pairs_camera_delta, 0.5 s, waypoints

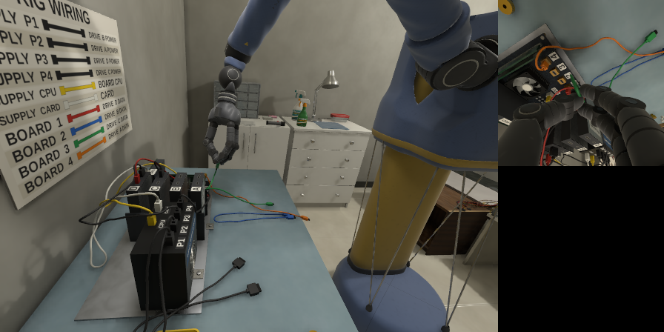R -100 -27 723, -15 99 -2, 91 13 -40, 0, tips 0 -8 175, 15 7 178, -15 6 177. Base. Camera 1231, 7 -91 -41

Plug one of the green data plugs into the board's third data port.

position x=-61 y=+44 z=+11 rotation rx=+11.6 ry=+8.9 rz=-10.8 thumb thumb_x=+0 thumb_y=+2 thumb_z=-1 index index_x=+0 index_y=-3 index_z=-2 middle middle_x=+0 middle_y=+0 middle_z=+0 | base forward=+0 left=+0 turn_left=+0.0
